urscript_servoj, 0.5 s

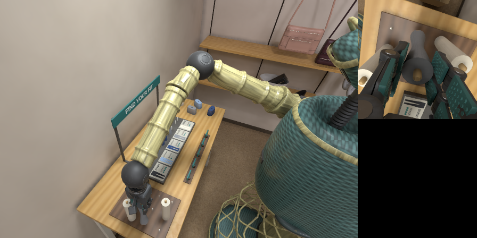R joints 114 -8 63 87 -62 -63 -3, 631 318 203, 1 1 -100, 100 -8 1, 35. Torso joints 720. Camera 413 579 963, 21 -71 -67, -95 -32 4
servoj([1.9892, -0.1444, 1.1039, 1.5191, -1.0827, -1.1065, -0.0438])
rq_move(175)
set_torso([0.720])

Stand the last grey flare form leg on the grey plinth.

servoj([2.0675, 0.0432, 1.1009, 1.7093, -1.0866, -1.1090, -0.0617])
rq_move(221)
set_torso([0.721])
